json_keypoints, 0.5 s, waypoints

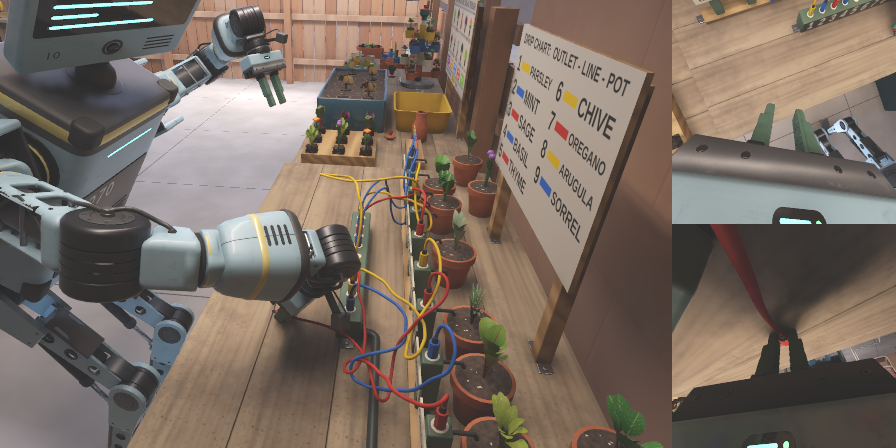R 534 -206 817, -46 26 -85, -49 -87 0, 13. L 404 339 1065, 38 -25 -89, -55 -83 -1, 27. Base. Camera 690 -810 1370, -9 86 -50, 99 11 2
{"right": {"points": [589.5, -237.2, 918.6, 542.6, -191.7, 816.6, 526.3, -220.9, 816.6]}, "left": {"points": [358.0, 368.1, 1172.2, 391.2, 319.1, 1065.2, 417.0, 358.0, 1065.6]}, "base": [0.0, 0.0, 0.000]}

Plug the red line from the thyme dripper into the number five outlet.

{"right": {"points": [573.8, -213.0, 979.1, 546.1, -176.4, 867.8, 537.6, -194.4, 865.8]}, "left": {"points": [358.3, 368.0, 1172.1, 391.5, 319.1, 1065.2, 417.2, 358.0, 1065.5]}}
